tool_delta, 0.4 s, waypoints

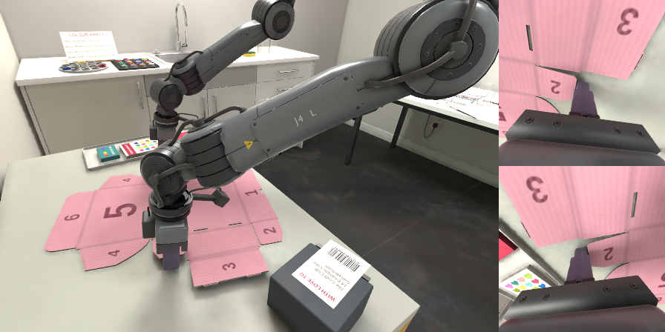R -235 426 726, -10 99 -3, 27 0 -96, 0. L -132 425 353, -10 99 -3, 27 0 -96, 0. Base. Camera 441, 2 51 86, 100 -4 0

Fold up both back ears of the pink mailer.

R497514473500500500501 L498486473500500500500 B500500500
